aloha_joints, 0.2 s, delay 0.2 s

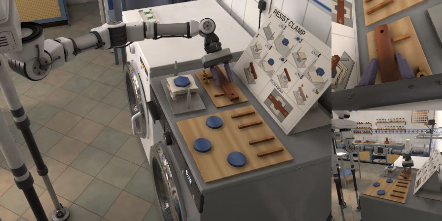R joints -34 81 82 54 60 74 85, 922 -71 32, 7 -70 -71, -98 7 -17, 42. Torso joints 609. Base. Camera 352 -1051 848, 24 72 -65, 94 -33 -2
[-0.596, 1.416, 1.428, 0.945, 1.049, 1.286, 1.477, 0.38, 0.609, 0.000, 0.000, 0.000]

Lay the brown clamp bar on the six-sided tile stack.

[-0.598, 1.428, 1.423, 0.951, 1.046, 1.293, 1.466, 0.18, 0.609, 0.000, 0.000, 0.000]
